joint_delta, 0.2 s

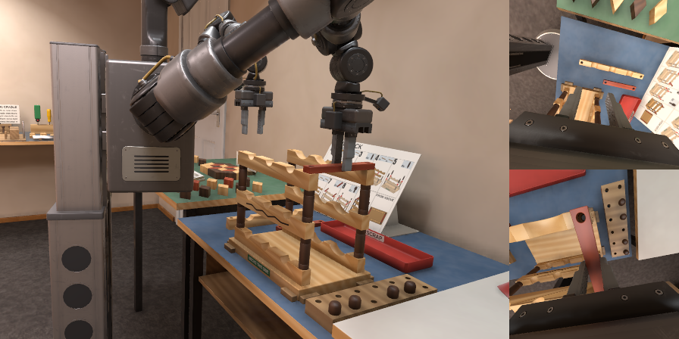R joints 133 33 -116 121 -71 30 -21, 445 -230 291, 0 0 -100, 28 -96 0, 23. L joints 139 35 -105 139 -68 36 123, 350 210 316, 0 0 -100, 96 28 0, 44. Torso joints 664. Base. Camera 44 -1050 439, 24 95 -19, 97 -24 5

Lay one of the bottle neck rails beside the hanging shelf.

R508502502495495510493477 L494467516493514501536500
